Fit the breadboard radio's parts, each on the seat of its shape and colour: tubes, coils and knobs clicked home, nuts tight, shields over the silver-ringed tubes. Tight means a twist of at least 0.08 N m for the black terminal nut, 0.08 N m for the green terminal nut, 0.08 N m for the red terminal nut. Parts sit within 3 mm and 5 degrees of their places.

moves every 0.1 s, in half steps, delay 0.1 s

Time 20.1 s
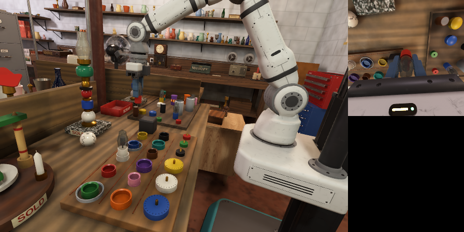C520 R465548425500600500525500597028e548448415

R495472391500500500500
R495472391
R495474391
R495476391
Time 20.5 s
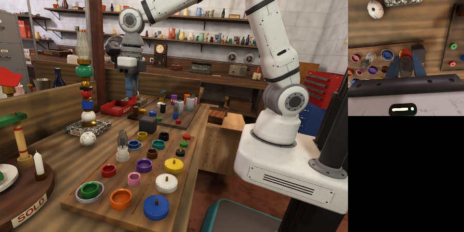C520 R464542402500600501525499597028e550447406

R494480389
R496486388
R496494388
R496502388
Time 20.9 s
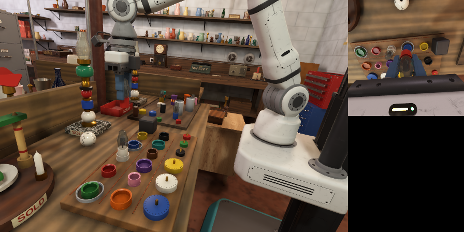C520 R463539378500600500525499597028e550448397

R495518391
R494536396
R495560410
R496578428
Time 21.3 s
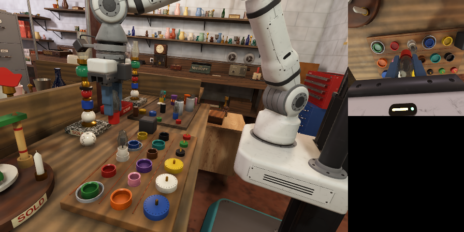C520 R462544355500600500525500597028e546452387

R498586450
R499584471
R500568488
R500546496
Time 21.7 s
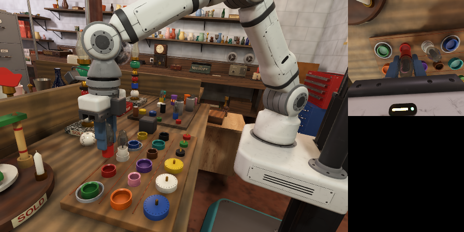C520 R462562346500600500525500597028e539460379

R502522499
hold
hold
hold
hold
